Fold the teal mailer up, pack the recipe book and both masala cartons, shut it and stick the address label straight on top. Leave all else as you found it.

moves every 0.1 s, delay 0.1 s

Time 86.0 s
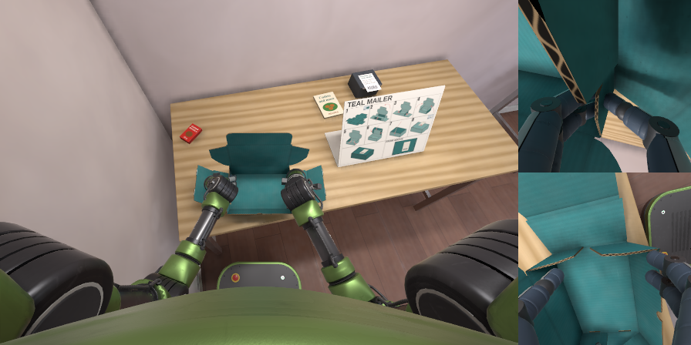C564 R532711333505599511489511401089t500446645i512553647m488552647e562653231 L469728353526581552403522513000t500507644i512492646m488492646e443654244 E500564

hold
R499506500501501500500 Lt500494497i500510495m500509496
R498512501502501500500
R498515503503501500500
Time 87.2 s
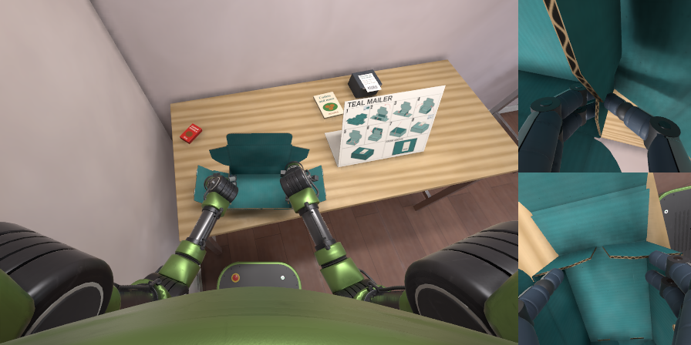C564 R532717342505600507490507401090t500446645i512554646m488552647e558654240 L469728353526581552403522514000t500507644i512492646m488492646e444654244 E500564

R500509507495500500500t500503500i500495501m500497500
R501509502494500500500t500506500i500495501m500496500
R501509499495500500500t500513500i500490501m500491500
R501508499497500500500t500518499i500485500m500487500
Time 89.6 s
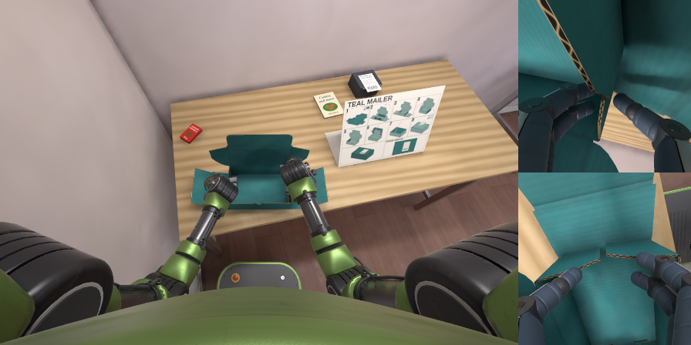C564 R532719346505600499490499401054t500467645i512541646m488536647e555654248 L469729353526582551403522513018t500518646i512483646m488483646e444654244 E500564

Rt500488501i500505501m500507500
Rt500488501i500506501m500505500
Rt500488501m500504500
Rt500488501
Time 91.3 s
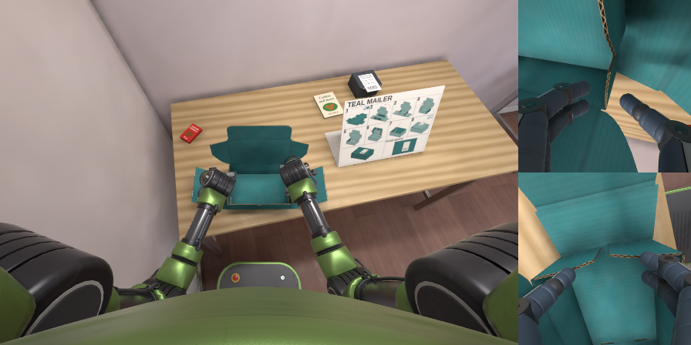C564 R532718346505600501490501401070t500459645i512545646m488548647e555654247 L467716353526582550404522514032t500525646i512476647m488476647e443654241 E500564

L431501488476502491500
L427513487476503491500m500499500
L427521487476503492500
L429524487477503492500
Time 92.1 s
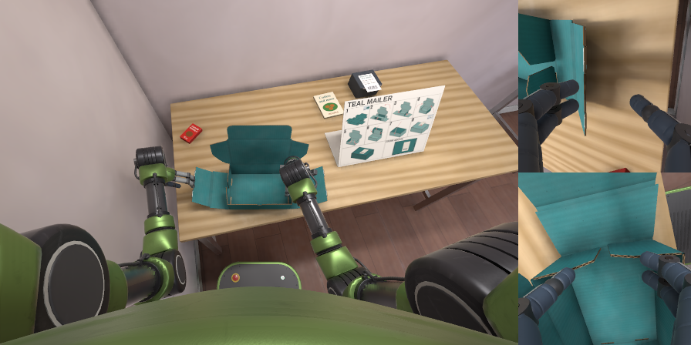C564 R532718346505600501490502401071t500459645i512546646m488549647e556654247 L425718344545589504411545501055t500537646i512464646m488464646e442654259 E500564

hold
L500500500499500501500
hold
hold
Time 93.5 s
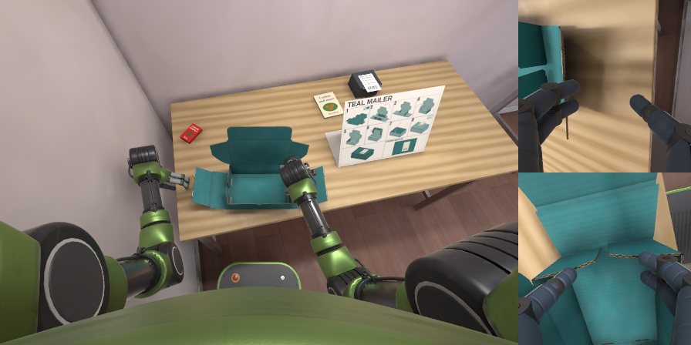C564 R532718346505600501490502401067t500460645i512544647m488547647e556654247 L421720343546589500411546500055t500537646i512464646m488464646e440653262 E500564

Rt500484500i500504500
Rt500483500i500505500
Rt500487500
L501500501
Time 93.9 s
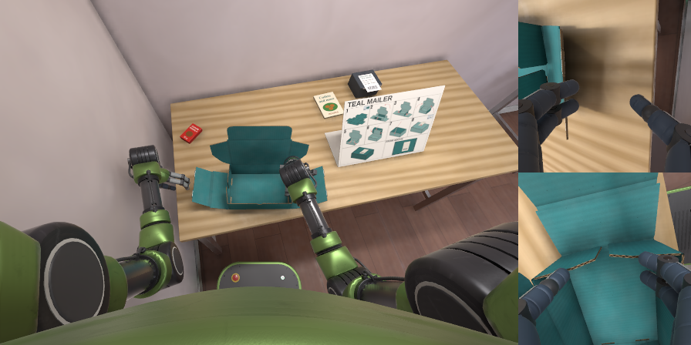C564 R532718346505600502490502401075t500453645i512544646m488547647e556654247 L421720343546589500411546500055t500537646i512464646m488464646e440653262 E500564

Rt500494501
Rt500512502i500495501m500495500
Rt500526500i500486500m500487499
Rt500540497i500477498m500478497
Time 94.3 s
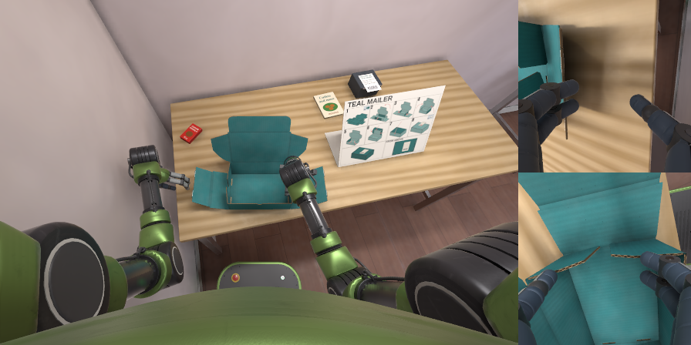C564 R532718347505600502490503401089t500439644i512546646m488546647e556654247 L421720343546589500411546500055t500537646i512464646m488464646e440653262 E500564

Rt500538494i500475496m500477496
Rt500522496i500484499m500489498
Rt500485503i500508502m500513502 L499503500
Ri500517504 L494511500
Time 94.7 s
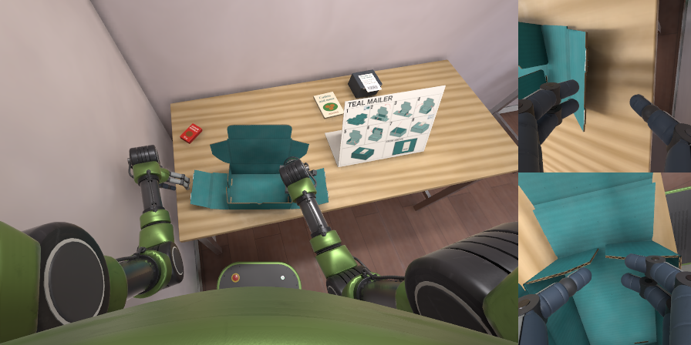C564 R532720345505600499490499401027t500480641i512526643m488523644e555654248 L421720343546589500411546500055t500537646i512464646m488464646e440653262 E500564

Rt500475503i500527503m500520502 L491518500500501501500
Ri500527502 L493516499
Rt500493500i500525501
Ri500520500
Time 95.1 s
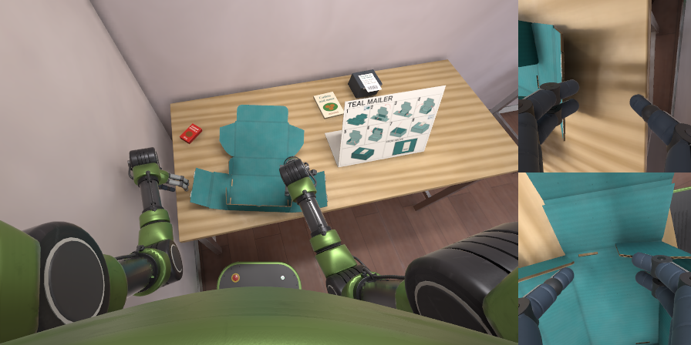C564 R532720346505600498490499400069t500456645i512541646m488543647e555654248 L419725343545589500411545500055t500537646i512464646m488464646e439653263 E500564

Ri500514500
R501499500500500500500i500507500
Ri500500501
Ri500497501
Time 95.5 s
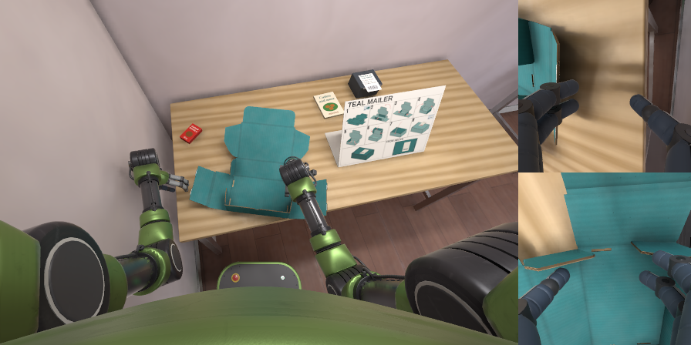C564 R532720345505600497490498401082t500452646i512559646m488546647e555654248 L419726343545589500411545500055t500537646i512464646m488464646e439653263 E500564

Ri500493501
R500500498i500491500
Ri500490500
Ri500491500
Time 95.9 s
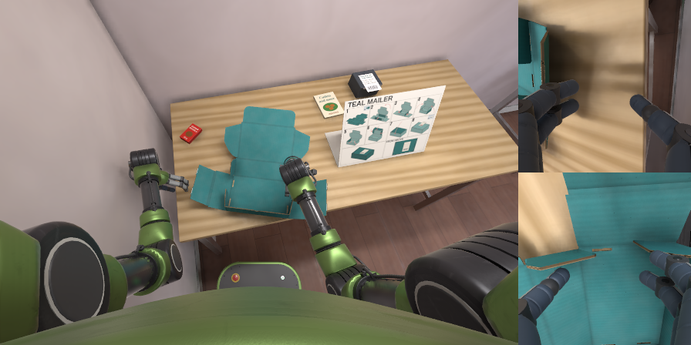C564 R532720345505600498490498400080t500452646i512555647m488546647e555654248 L419726343545589500411545501055t500537646i512464646m488464646e439653263 E500564

R501502498501500500500i500493500 L503509499500500503500
R502504497i500496500 L506523499500500508500
R502504496501500500500i500499500 L514520499500500506500
R501503497501500500500 L522501499500500498500
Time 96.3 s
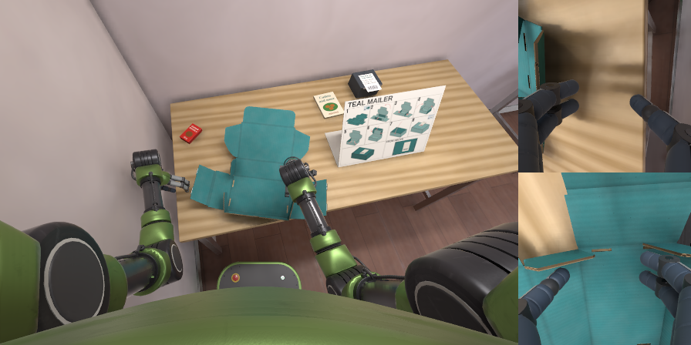C564 R532721345505600498490499400076t500452646i512546647m488546647e555654247 L419729343542591499409542500055t500537646i512464646m488464646e439653263 E500564

L532482499501500492500
L540472499500500489500
L546470498500500490500
L548469499500500490500
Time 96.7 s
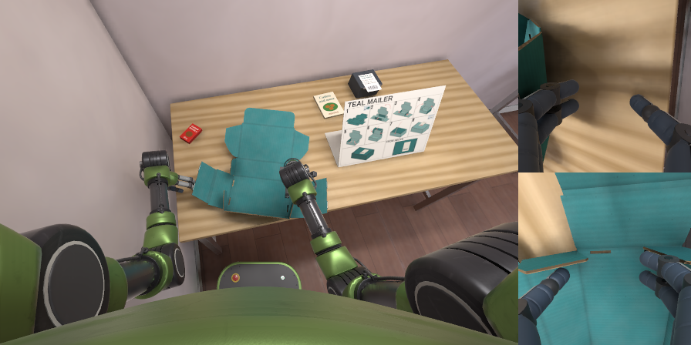C564 R532721345505600499490499400076t500452646i512546647m488546647e555654246 L428726342546589500411546501055t500537646i512464646m488464646e441653260 E500564

L551472499500500490500
L554477499500500489500
L558485499500500489500
L559493499500500489500
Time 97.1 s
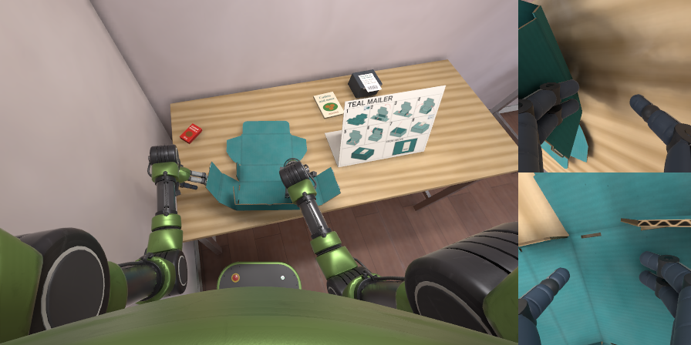C564 R532721345505600499490499400076t500452646i512546647m488546647e555654246 L443718342554584500416554500055t500537646i512464646m488465646e443654257 E500564

L556501499500500493500
L550506499500500499500t500499500i500501500
L541511498501500506500
L532515497503500512500m500501500
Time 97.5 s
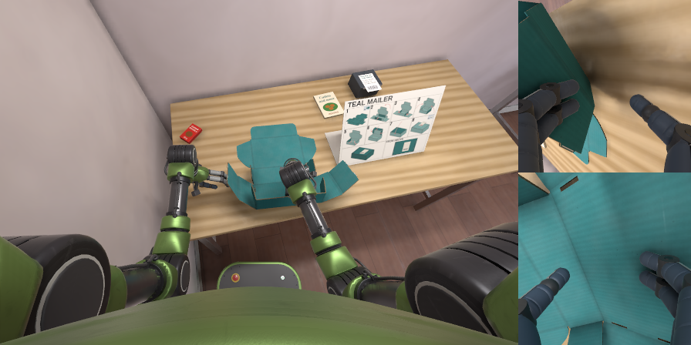C564 R532721345505600499490500400076t500452646i512546647m488546647e555654246 L464716342562578500422562500055t500537646i512464646m488465646e445654256 E500564

L522517496505500518500t500497499i500502500m500502500
L514518495508499523500t500494499i500505500m500505500
L508517495510498524500t500490498i500507499m500507499
L503516494511498522500t500489498i500509499m500509499
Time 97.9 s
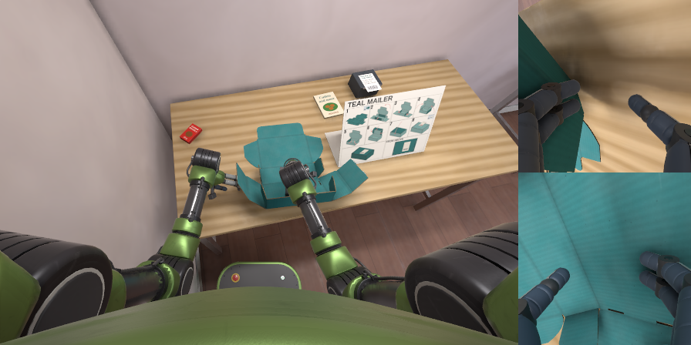C564 R532721345505600499490499400076t500452646i512546647m488546647e555654246 L473722341547588504412547502050t500534645i512466647m488467646e446654255 E500564

L501513494512498518500
L499511494512498513500t500492499i500508499m500508499
L498508495512498509500
L497507495512499507500t500494499i500506499m500506499
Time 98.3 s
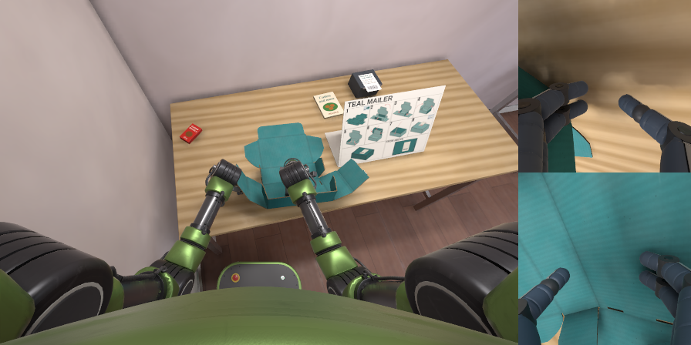C564 R532721345505600499490499400076t500452646i512546647m488546647e555654247 L473727340526595517403525505031t500523643i512475646m488475646e446654250 E500564

L497505495512499506500t500496500i500504500m500504500
L497504496512499505500t500495499i500505499m500505499
L496503496512499503500t500497500i500503500m500503500
L496503497512499502500t500496499i500505499m500505499
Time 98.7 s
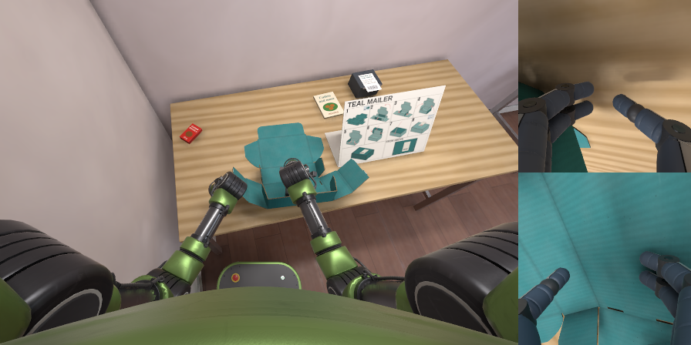C564 R532721345505600499490499400076t500452646i512546647m488546647e555654247 L472729339518594530402517506019t500517643i512481645m488481645e444654245 E500564

L496502497512499501500t500502503i500501502m500500502
L496502497512499501500t500502503m500500502
L496503497513500500500t500501503i500501502m500501502
L496503498513500500500t500498501i500503501m500503501
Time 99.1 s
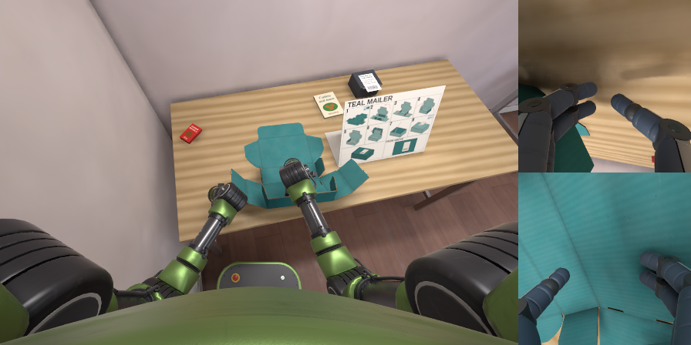C564 R532721345505600499490499400076t500452646i512546647m488546647e555654247 L470730339516589543401514507016t500516644i512483646m488483646e441654240 E500564

L496505499510500500500t500496500i500505500m500504500
L498506501506499501500t500495500i500505500m500505500
L500507502502499502500t500495500i500505500m500505500
L501506503501499503500t500495500i500505500m500505500
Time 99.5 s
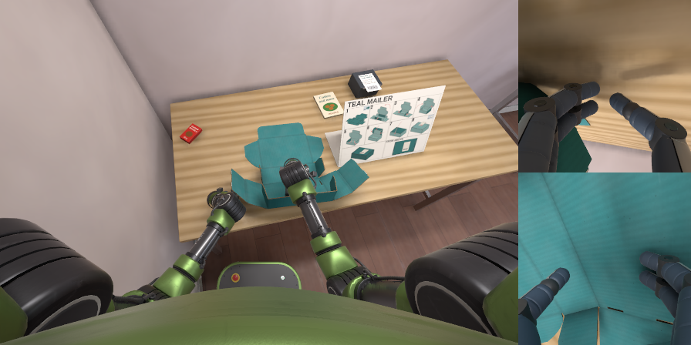C564 R532721345505600499490500400076t500452646i512546647m488546647e555654247 L469731339516583553401513509009t500513645i512487647m488487647e439654237 E500564

L501504503500499502500t500495500i500505500m500505500
L500502501t500495500i500506500m500505500
Lt500496500i500505500m500505500
Lt500497499i500503499m500503499
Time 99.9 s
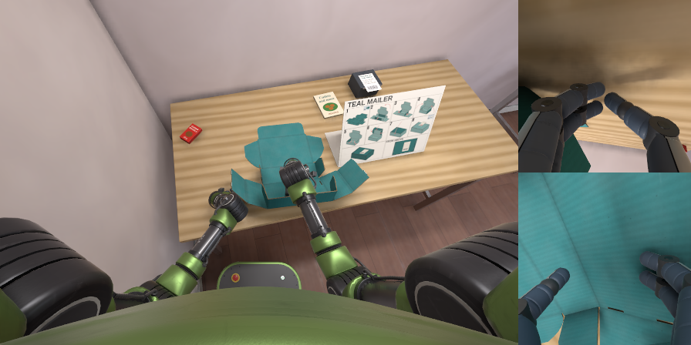C564 R532721345505600499490499400076t500452646i512546647m488546647e555654247 L469733340513583554401510508000t500508645i512492647m488492647e440654238 E500564

Lt500493497i500506498m500506498
Lt500490495i500508496m500508496
Lt500490495i500508496
Lt500497499i500502499m500502499
Lt500499500i500501500m500501500
hold
R501499498
R501499497 L500499498
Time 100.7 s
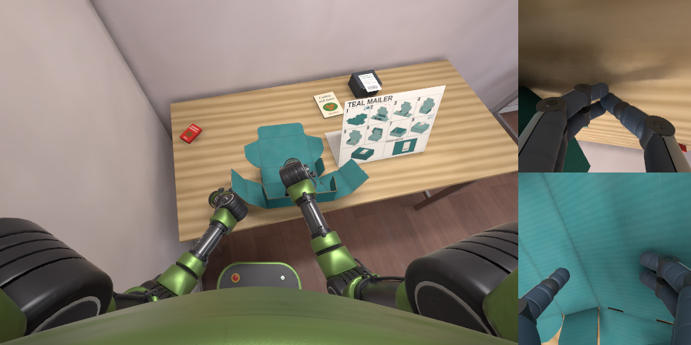C564 R532721345505600499490499400076t500452646i512546647m488546647e555654247 L469733340513583554401510507000t500504645i512496646m488495646e440654239 E500564

hold
hold
R500499499
hold
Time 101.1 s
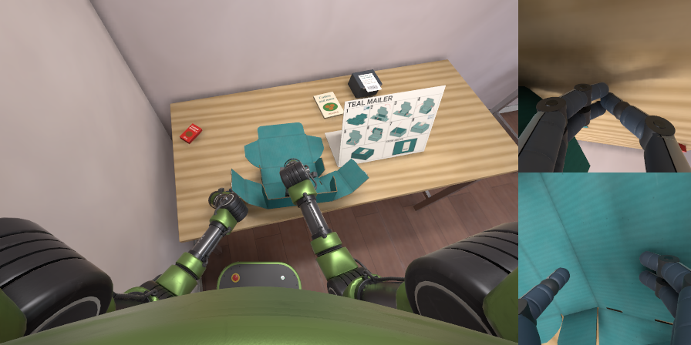C564 R532721344505600499490499400076t500452646i512546647m488546647e555654246 L469733340513583554401510507000t500504645i512496647m488495646e440654238 E500564

hold
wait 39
L486490498
L474480498499500500500t500501500i500499500m500499500
L468468507497499499500t500509500i500492500m500492500
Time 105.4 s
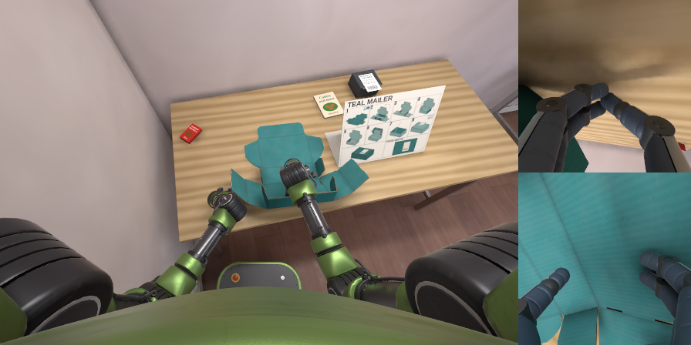C564 R532721344505600499490499400076t500452646i512546647m488546647e555654246 L467732340513583554401511508000t500504645i512496647m488495646e440654238 E500564

L472460518494498497500t500516501i500485500m500485500
L481456528491498496500t500516501i500485500m500485500
L489456533489498495500
L498460532489499495500t500505500
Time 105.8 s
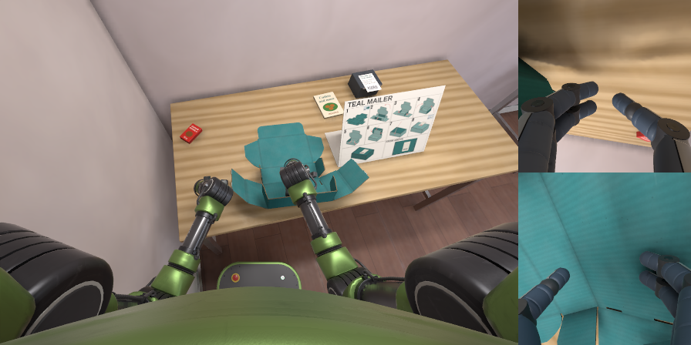C564 R532721344505600499490500400076t500452646i512546647m488546647e555654247 L459721345515586549401514505015t500517646i512485646m488484646e441654237 E500564

L507466529489499496500
L518474524489498496500
L528482520488498496500
L538491516488498497500
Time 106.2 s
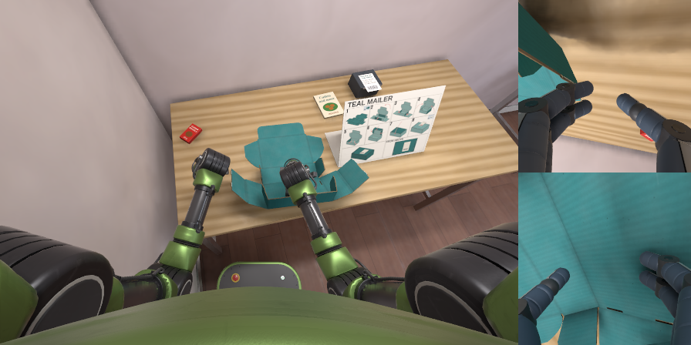C564 R532721344505600499490499400076t500452646i512546647m488546647e555654246 L462709355519591536402520501025t500522646i512479647m488479646e446654249 E500564

L544497514489499497500
L550503512490499497500
L554507512490499497500
L559512512491499497500
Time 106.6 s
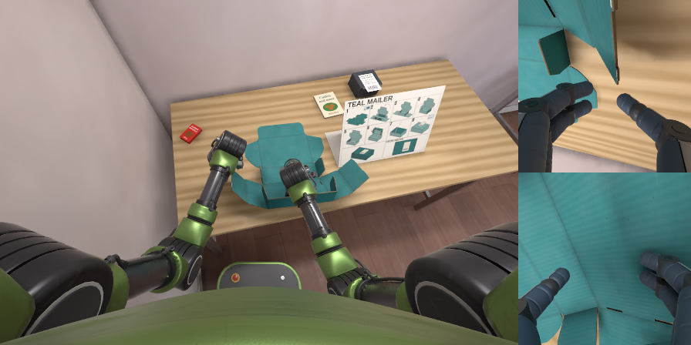C564 R532721344505600499490499400076t500452646i512546647m488546647e555654246 L476708360522594525403523496026t500522646i512479647m488479646e451653264 E500564

L561515512491499497500
L556517510492499498500
L546517508494499498500
L529512504496499499500
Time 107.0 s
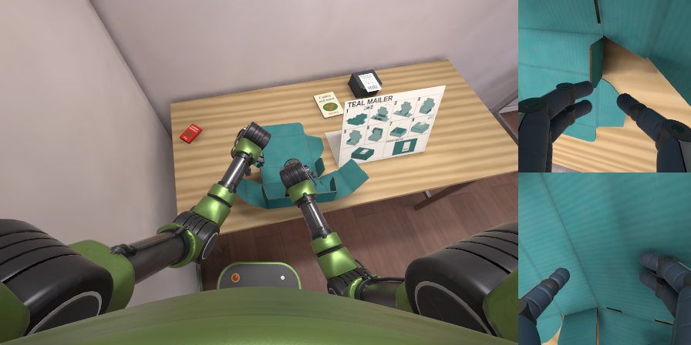C564 R532721344505600499490499400076t500452646i512546647m488546647e555654246 L496713364524596515403525493026t500522646i512479647m488479646e460648278 E500564

hold
L504501500
hold
hold
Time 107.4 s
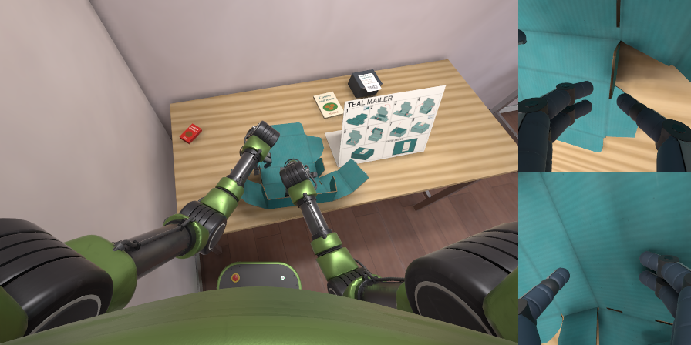C564 R532721344505600499490499400076t500452646i512546647m488546647e555654245 L501716364524596513404525491026t500522646i512479647m488479646e464645283 E500564

hold
L500506500
L500514501
L500523502
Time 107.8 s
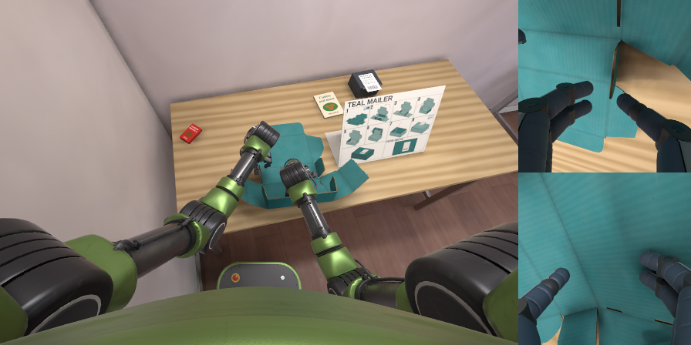C564 R532721344505600499490499400076t500452646i512546647m488546647e555654246 L501717365524596513404526491026t500522646i512479647m488479646e465644284 E500564

L500527502501500499500
L500527501
R500499499 L500523500t500495500i500504500m500504500
R502499499 L500514499i500505500
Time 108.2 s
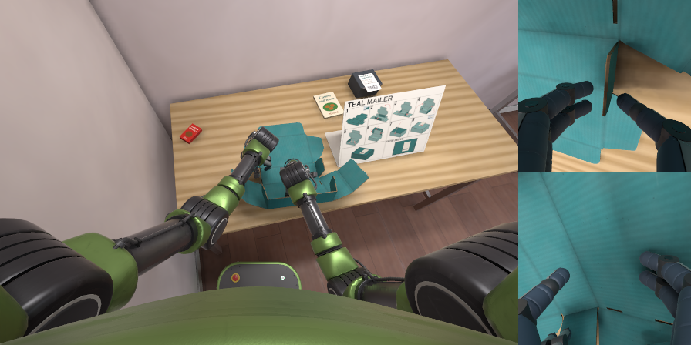C564 R532721344505600499490499400076t500452646i512546647m488546647e555654246 L502725366525596513404526492026t500522646i512479647m488479646e466643286 E500564

R503499499 L498506499t500495500i500505500m500505500
R500499501500501500500 L494501501t500495500i500505500m500505500
R494499503 L488500504500501500500t500495500i500505500m500505500
R485499506500502500500 L481500508500502500500t500495500i500505500m500505500
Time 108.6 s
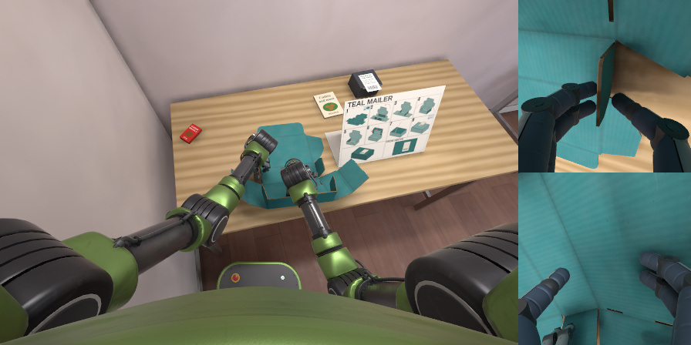C564 R532721344505600499490499401076t500452646i512546647m488546647e555654246 L501728366525596514404526492014t500516646i512485647m488485646e466642287 E500564

R479500508500503500500 L475500511500503500500t500495500i500505500m500505500
R475500509500503500500 L471499512500503500500t500495500i500505500m500505500
R474499510500503500500 L469499512500503500500t500495500i500506500m500505500
R474499509500503500500 L469499512500504501500t500495500i500503500m500505500
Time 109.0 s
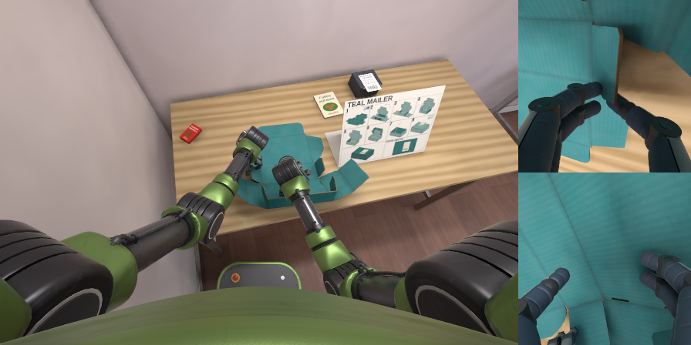C564 R526721347505600499487499401076t500452646i512546647m488546647e553654250 L493729370526596512404527495003t500510646i512490647m488490647e463642288 E500564

R474499509500504500500 L470499512t500496500i500500499m500505500
R474499509501504500500 L470499513500504500500t500496498i500504498m500503499
R474499509500503500500 L471499512500503500500t500494497i500507498m500504498
R478499508500503500500 L475499511501503500500t500493497i500508498m500504498
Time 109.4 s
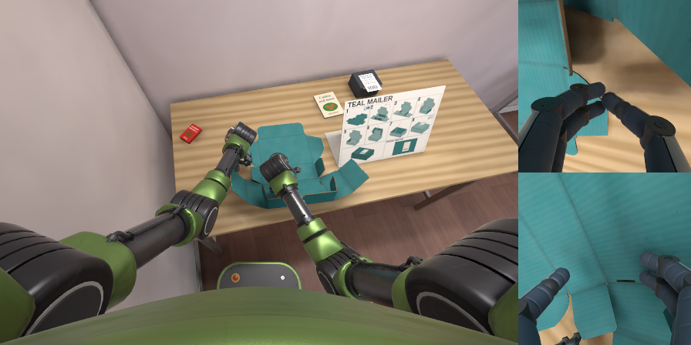C564 R517721350505600499483500402076t500452646i512546647m488546647e550654256 L483729374526596511404526499000t500505645i512493646m488495646e460642290 E500564

R484499506 L480499508t500494497m500505498
R491499503 L488499505t500494497i500506498m500505498
L494499502500501500500t500499500i500501500m500501500
hold
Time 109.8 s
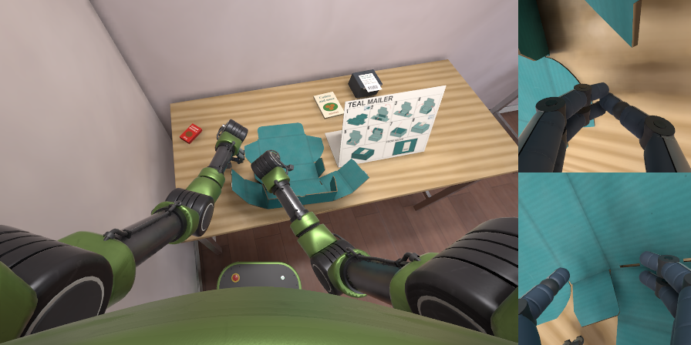C564 R512721352505600498481499402076t500452646i512546647m488546647e547653261 L477729377526596511404526501000t500503644i512496646m488496646e458642292 E500564

hold
L500499499t500498499i500502499
hold
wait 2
R511499503 L500493499499499498500t500499499i500501499m500501499
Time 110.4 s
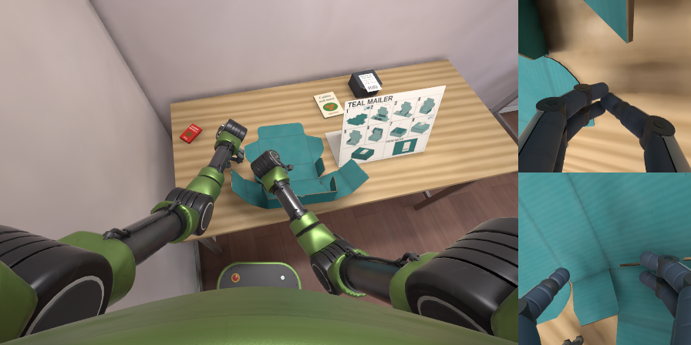C564 R512721353505600498481499402076t500452646i512546647m488546647e547653261 L476729377526596511404526501000t500504645i512495646m488495646e457641292 E500564

R523499507 L500487499498498495500t500508501i500492501m500492501
R535500511498501501500 L501480499497498492500t500522501i500481501m500481501
R543502513496502502500 L503478497496498491500t500528501i500475501m500475501
R547504513493503503500 L509479495496498490500t500523500i500477500m500478500
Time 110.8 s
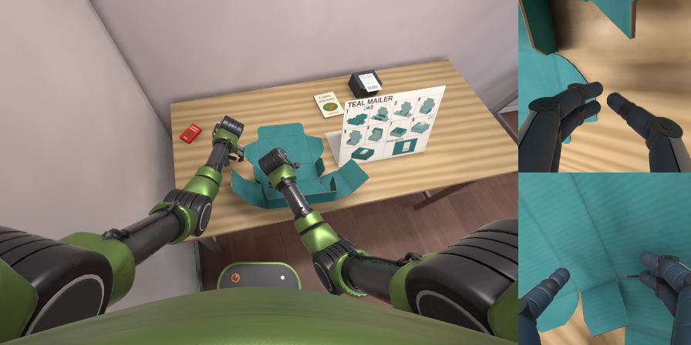C564 R520721355504600497480498402076t500452646i512546647m488546647e548653261 L477724377532594509405532499014t500516646i512486647m488485647e456642292 E500564

R548506513492503504500 L514484492495497490500
R549507512491504505500 L519489490496497491500
R548508512490504505500 L522493488496498492500
R547511513490504504500 L523495488497498493500
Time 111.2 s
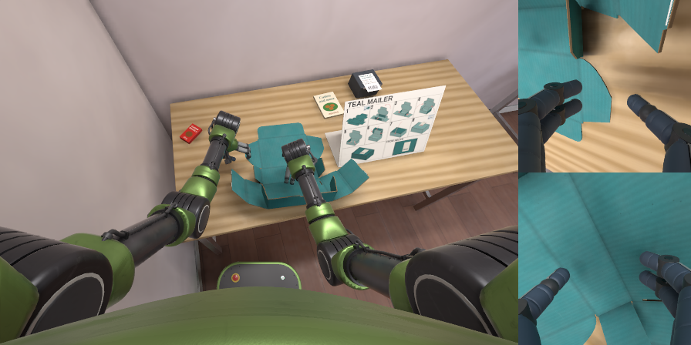C564 R536724359499599487477487404076t500452646i512546647m488546647e550652265 L481719375542591506409542494049t500534646i512467647m488468647e455643290 E500564

R543515512491503504500 L523496488497498493500
R531521510494502503500 L523496488497498493500
R517526507 L523497487497499492500
R506525504 L522498487497499492500
